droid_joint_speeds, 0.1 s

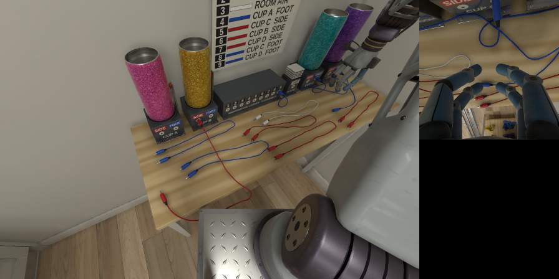R joints 33 46 73 2 63 38, 871 -355 83, -2 4 -100, 32 -95 -5, 22, tips 18 -19 147, 18 19 146, -18 19 147, -18 -19 147. Torso joints 353. Base. Head 0 55. Camera 304 190 493, 58 0 -82, 0 -100 0

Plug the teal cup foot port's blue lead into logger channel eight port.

[0.08, -0.10, 0.23, -0.08, -0.19, 1.92, 0.82, 0.000, 0.000, 0.000, 0.000, 0.000, 0.000, 0.000, 0.000, 0.000, 0.000, 0.000, 0.000, 0.000, 0.000, 0.000, 0.00, 0.00, 0.00]
